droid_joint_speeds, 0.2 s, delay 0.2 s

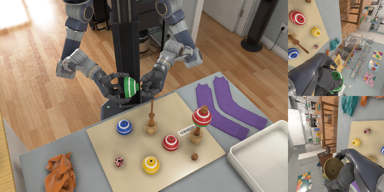R joints 37 37 -47 110 57 -57 121, 542 -30 354, 30 92 25, 71 -4 -71, 70, tips 15 4 124, 24 90 125, 6 89 125, -10 42 56, -22 42 51. L joints 40 37 -57 115 39 -51 155, 549 33 357, 53 -77 36, -57 -1 82, 23, tips 15 -20 124, 15 -73 126, 7 -44 73, -10 -41 63, -21 -39 57. Torso joints 591. Base. Camera 1140 -35 1016, -64 8 -77, 12 99 0

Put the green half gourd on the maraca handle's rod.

[0.03, 0.43, -0.05, 0.20, -0.06, -0.54, 0.02, 0.42, 0.000, 0.000, 0.000, 0.000, 0.000, 0.000, 0.000, 0.000, 0.000, 0.000, 0.000, 0.000, 0.000, 0.000, 0.000, 0.27, 0.40, -0.09, 0.11, 0.07, -0.49, -0.11, 0.70, -0.001, 0.019, 0.000, -0.005, -0.022, 0.000, 0.000, 0.000, 0.000, 0.000, 0.000, 0.006, 0.000, 0.000, 0.000, 0.003, 0.000, 0.000, 0.00]
